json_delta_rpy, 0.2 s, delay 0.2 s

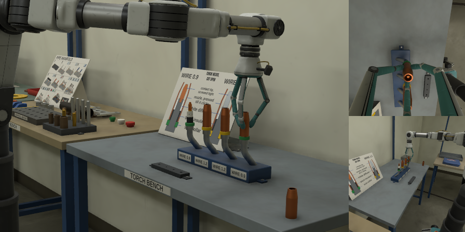R 542 -532 170, -4 2 -100, -77 64 4, 21, tips 0 -15 198, 15 9 199, -14 10 199. Base. Camera -817 -1569 482, 70 69 -17, 70 -71 1

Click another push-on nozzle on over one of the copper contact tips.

{"arm": {"position": {"x": -0.1, "y": -0.1, "z": 2.6}, "grip": 0.16}, "base": {"forward": -0.3, "left": -0.1, "turn_left": 0.0}}
